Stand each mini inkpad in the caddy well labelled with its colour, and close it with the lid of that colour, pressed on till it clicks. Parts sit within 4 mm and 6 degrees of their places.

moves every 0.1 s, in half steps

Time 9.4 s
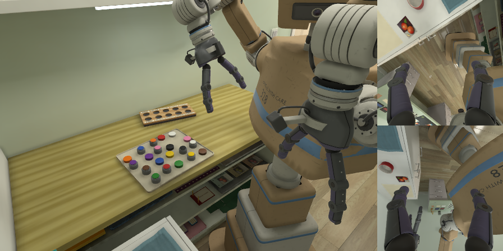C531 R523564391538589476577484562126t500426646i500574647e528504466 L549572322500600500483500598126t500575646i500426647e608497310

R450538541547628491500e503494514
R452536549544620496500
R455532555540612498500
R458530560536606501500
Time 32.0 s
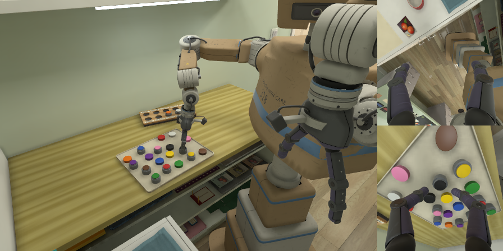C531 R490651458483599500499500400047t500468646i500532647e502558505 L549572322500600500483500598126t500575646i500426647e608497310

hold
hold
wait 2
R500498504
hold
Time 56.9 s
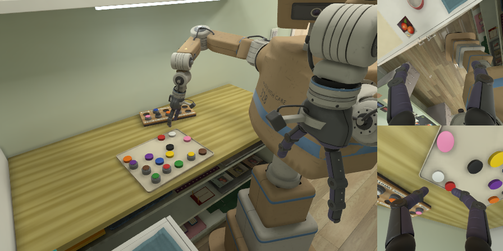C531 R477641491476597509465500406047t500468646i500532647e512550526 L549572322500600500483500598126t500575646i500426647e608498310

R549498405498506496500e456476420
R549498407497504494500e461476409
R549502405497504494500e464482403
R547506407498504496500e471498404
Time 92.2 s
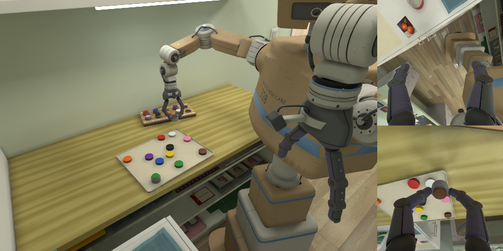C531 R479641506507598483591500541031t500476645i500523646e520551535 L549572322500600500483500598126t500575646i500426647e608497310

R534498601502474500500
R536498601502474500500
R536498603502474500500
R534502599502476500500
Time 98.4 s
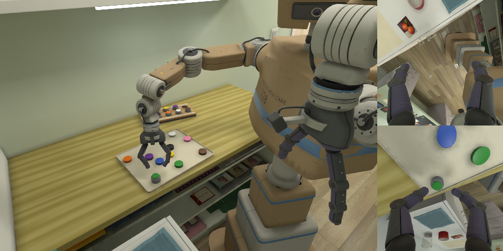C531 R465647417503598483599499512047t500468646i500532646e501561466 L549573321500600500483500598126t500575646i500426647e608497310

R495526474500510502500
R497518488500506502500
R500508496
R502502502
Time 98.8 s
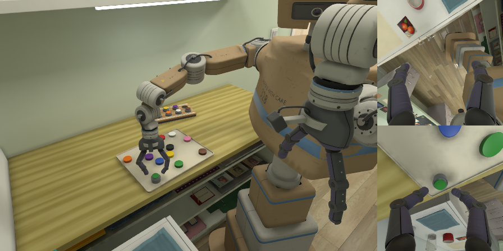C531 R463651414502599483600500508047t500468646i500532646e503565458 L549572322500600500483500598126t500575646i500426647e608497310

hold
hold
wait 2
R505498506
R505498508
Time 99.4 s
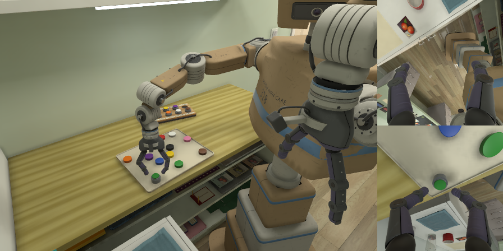C531 R464651414501599483600500508047t500468646i500532646e503565458 L549573322500600500483500598126t500575646i500426647e608497310

R505498508
hold
hold
R502500504
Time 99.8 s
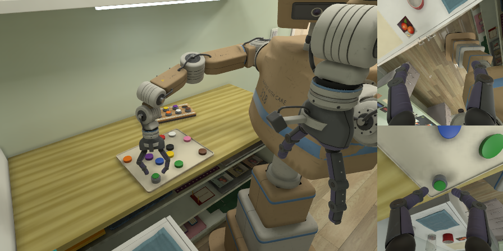C531 R464651414501599483600500508047t500468646i500532646e503565459 L549572322500600500483500598126t500575646i500426647e608497310

R502518504
R502534504t500504500i500495500
R500530502
R502518504t500504500
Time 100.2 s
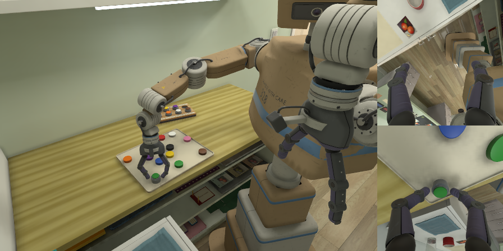C531 R463657414502599483600500508042t500470646i500529646e505569456 L549573322500600500483500598126t500575646i500426647e608497310

Rt500504500i500495500
R504500504t500504500i500496500
Rt500504500i500496500
R504496504t500500501i500499500
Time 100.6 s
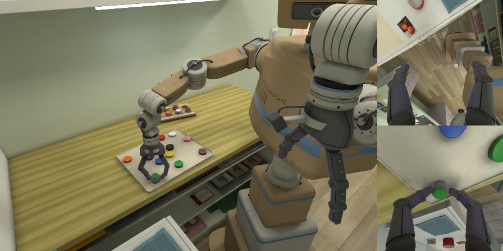C531 R463658414502599483600500508035t500474646i500525647e505570456 L549572322500600500483500598126t500575646i500426647e608497310

R504486504t500506498i500490497
R505474506t500513496i500480493
R505456512498502500500t500518493i500475490
R506444524t500516494
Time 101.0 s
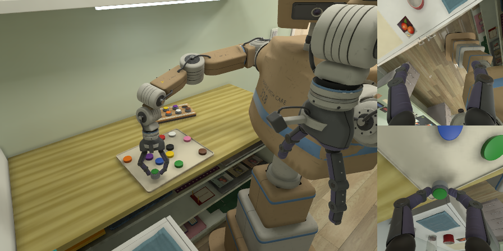C531 R463653415501598483600500508032t500475645i500523646e503566460 L549573322500600500483500598126t500575646i500426647e608497310

R511444553500504500500t500517494i500475491
R516450579e480462602
R519462597500504500500
R522476606500504498500
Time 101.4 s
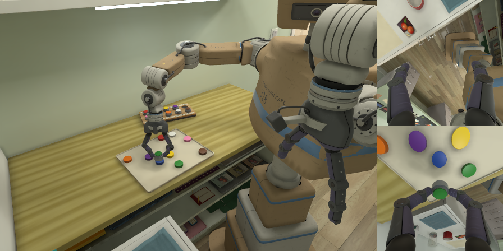C531 R467642432500598482600501504031t500475645i500523646e498559482 L549572322500600500483500598126t500575646i500426647e608498310

R520486607500504498500
R521494609500504498500
R520498607500504498500
R521498609500504498500
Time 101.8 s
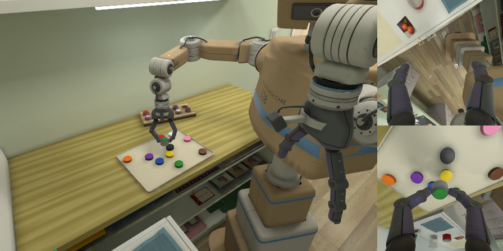C531 R470641455499598482600501501031t500475645i500523646e502558506 L549572322500600500483500598126t500575646i500426647e608498310

R521498609502504498500
R520498607502506498500
R518498607500506500500
R518498607500504500500
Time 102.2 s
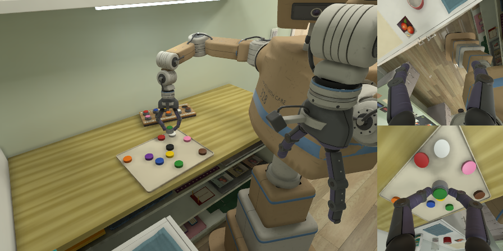C531 R474641479499598482600501497031t500475645i500523646e511558525 L549572322500600500483500598126t500575646i500426647e608498310

R520498605500504500500
R520498607502504500500
R520498607502504500500
R520498605500506500500e551494545
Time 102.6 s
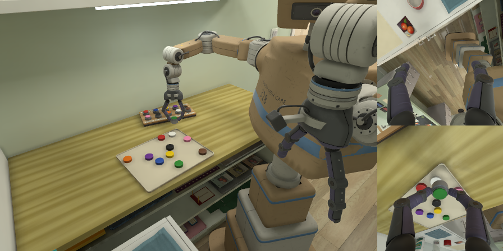C531 R479641502498598482600501494031t500475645i500523646e523559538 L549572322500600500483500598126t500575646i500426647e608498310

R520498605 Le496498500
R518498603502504500500
R520498605502506498500
R518494603
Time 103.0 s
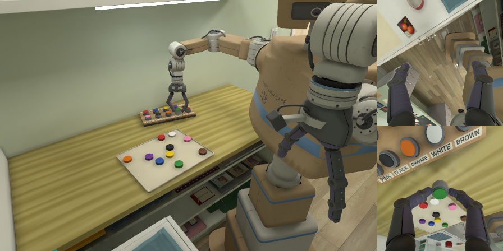C531 R482641522498598482600500491031t500475645i500523646e533559546 L549572322500600500483500598126t500575646i500426647e608497310

R520498605502504500500
R520498607502506502500
R520502605
R518506601502504500500
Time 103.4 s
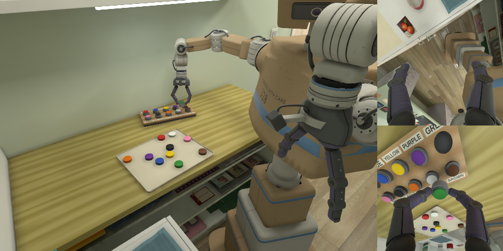C531 R487642548497598482599500487031t500475645i500523646e538560549 L549572322500600500483500598126t500575646i500426647e608497310

R517512591502506500500
R516520583502506500500e472504485
R512526561502504500500e468508481
R506528540502504500500
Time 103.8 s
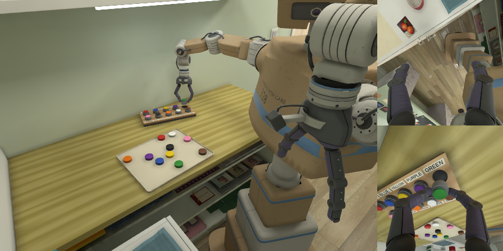C531 R489647563497598482599500484031t500475645i500523646e533561546 L549572322500600500483500598126t500575646i500426647e608497310

R504526522
R503520508502502502500
R504514500
R504506498
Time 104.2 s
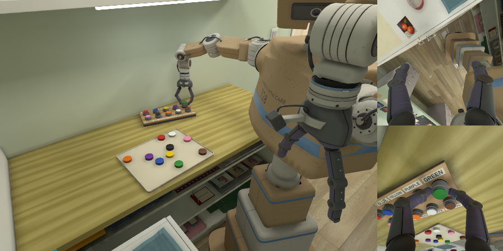C531 R490653566497598483598500482031t500475645i500523646e531564545 L549572322500600500483500598126t500575646i500426647e608498310

hold
hold
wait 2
R502496498
R501496494
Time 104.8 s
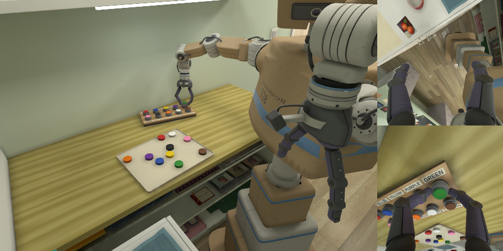C531 R489653566496598483598500482031t500475645i500523646e531564545 L549572322500600500483500598126t500575646i500426647e608498310

hold
hold
hold
R504498498
R504502498500502500500t500513496i500481494
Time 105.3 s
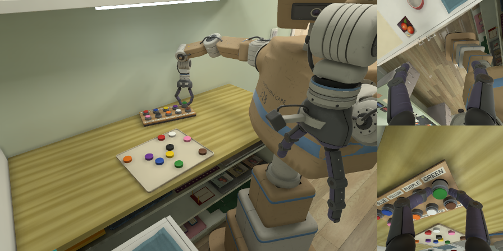C531 R489653566496598483598500482031t500475645i500523646e531564545 L549572322500600500483500598126t500575646i500426647e608498310

R504506498t500504499i500493499
R502508498500500500500t500499500i500501500
R502504498t500497500i500503500
R502502498t500496500i500504500
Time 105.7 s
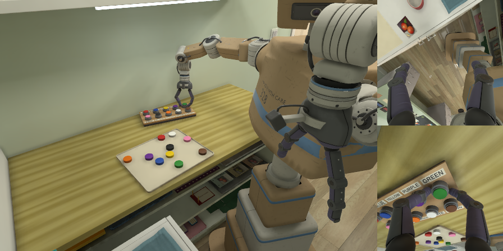C531 R489655566497598483598500481036t500473645i500526646e531565544 L549572322500600500483500598126t500575646i500426647e608498310

hold
Ri500503500
R504496498
hold
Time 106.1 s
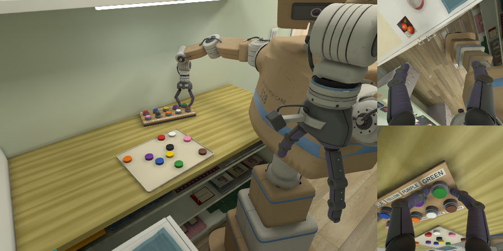C531 R489655566497598483598500481041t500471645i500529646e531565545 L549572322500600500483500598126t500575646i500426647e608498310

hold
R502486498t500498500i500502500
R502472496i500503500
R497458488500502500500t500498500
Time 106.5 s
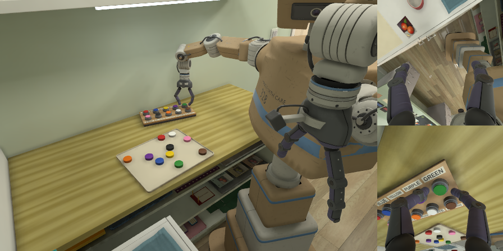C531 R489653566497598483598500481044t500469645i500530646e532564545 L549572322500600500483500598126t500575646i500426647e608498310

R489448473500504500500
R475452448498508500500t500499500
R463462427498512500500
R455472412498514500500
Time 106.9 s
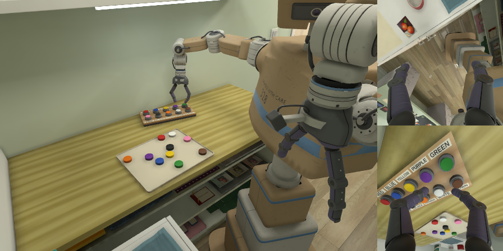C531 R484644556495598482597500476047t500468645i500532646e533560546 L549572322500600500483500598126t500575646i500426647e608498310

R455480406496516500500
R462488401496516500500
R472492396496516502500
R488494395496516502500
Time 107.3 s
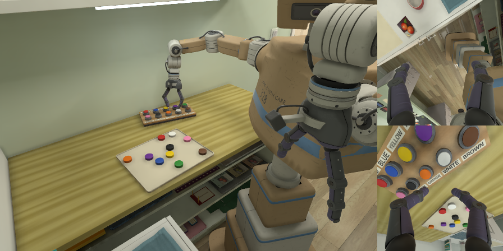C531 R474641532492598481593501463047t500468645i500532646e531560545 L549572322500600500483500598126t500575646i500426647e608498310

R502496395496516500500
R512498396496516500500
R520498396496516502500e496496500
R534500398496516502500e496500500
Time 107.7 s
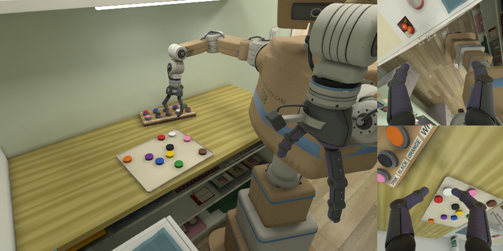C531 R476641512489598481589501453047t500468645i500532646e531560545 L549572322500600500483500598126t500575646i500426647e608497310

R549504403496516500500e498508498
R558512410496516500500e494510497
R560518416496516500500e489508493
R555526428496514500500
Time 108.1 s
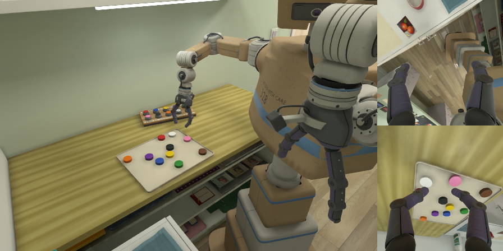C531 R487644492486597481582501443047t500468645i500532646e530562544 L549572322500600500483500598126t500575646i500426647e608498310

R545530443496514500500
R532532461496512500500
R520528478496510500500
R511518489498506500500
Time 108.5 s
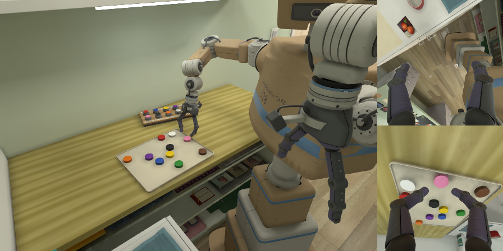C531 R494652483484597480576500435047t500468645i500532646e527565542 L549572322500600500483500598126t500575646i500426647e608498310

R506508495
R504502500
hold
hold
R502498500
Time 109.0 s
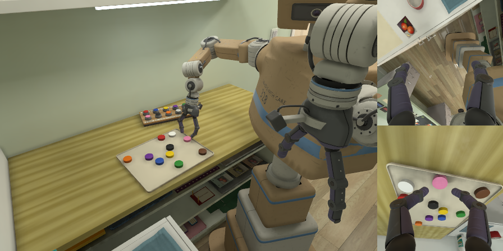C531 R494653482483597480576500435047t500468645i500532646e527566542 L549572322500600500483500598126t500575646i500426647e608498310

hold
hold
R502498500
hold
R502498502
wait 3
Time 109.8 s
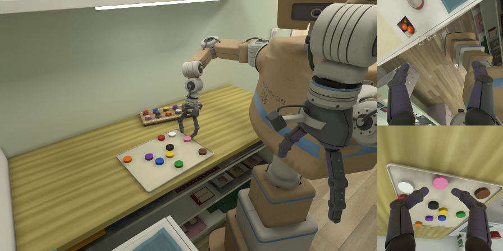C531 R494653483483597480576500435047t500468645i500532646e527566542 L549572322500600500483500598126t500575646i500426647e608498310

R500518500
R500536500t500504500i500495500
R500532500500500502500
R500518500
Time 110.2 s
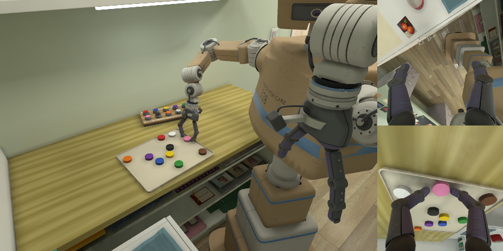C531 R494659483483597480576500435040t500471645i500528646e527569541 L549572322500600500483500598126t500575646i500426647e608498310

R502506500t500504500i500495500
Rt500504501
hold
R500500500t500504500i500496500
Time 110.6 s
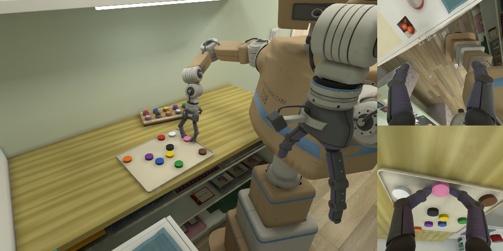C531 R494660483483597480576500435036t500474646i500527647e527569541 L549572322500600500483500598126t500575646i500426647e608498310

R502490500t500505500i500495500
R500476500500502500500t500506500
R498456502500504500500t500503499i500495499
R493444509500508500500t500508497i500487496
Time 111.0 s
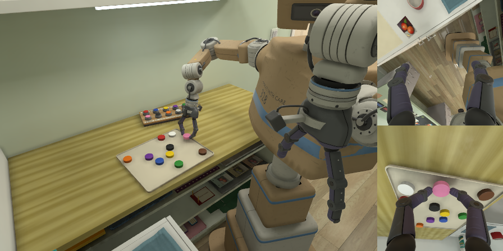C531 R493653483482596480575500433034t500476647i500527647e527567542 L549572322500600500483500598126t500575646i500426647e608498310

R474440525500516500500t500512495i500480493
R456444538500522500500t500513495i500480493
R439454552500528500500t500514495i500479493
R433470559500530500500
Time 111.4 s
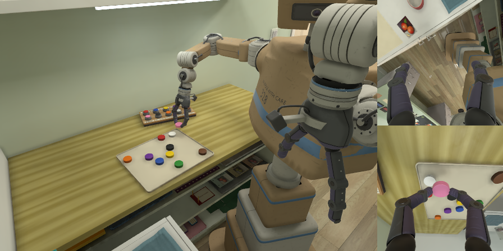C531 R484644491480596483564500423032t500477646i500526646e529563544 L549572322500600500483500598126t500575646i500426647e608498310

R430482561502528500500t500513496
R428488563502528500500
R428492561500530502500e483492488
R428496563500530502500
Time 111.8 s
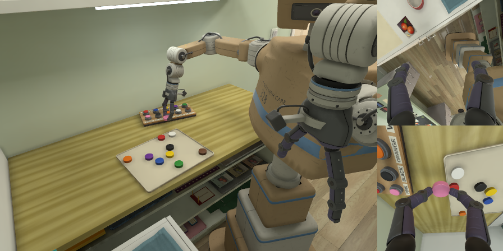C531 R466641507477597488543499410032t500477646i500526646e527561542 L549572322500600500483500598126t500575646i500426647e608498310

R426498563502530502500
R426502563502530502500
R428506561502530502500
R430510561502530502500
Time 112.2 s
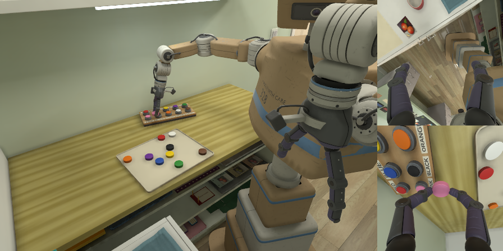C531 R450642521475597493521499402032t500477646i500526646e520561536 L549572322500600500483500598126t500575646i500426647e608497310

R439516554502530502500
R450522543502528502500
R465524532504524502500
R478522518504518502500
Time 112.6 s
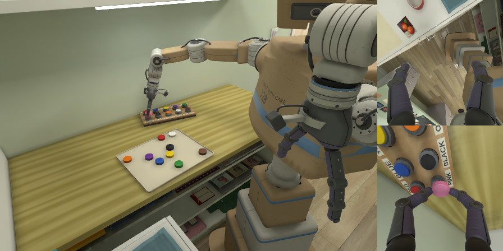C531 R440647530474597499502499400032t500477646i500526646e510565524 L549572322500600500483500598126t500575646i500426647e608498310

R489514509502510502500
R498508502502504500500
hold
hold
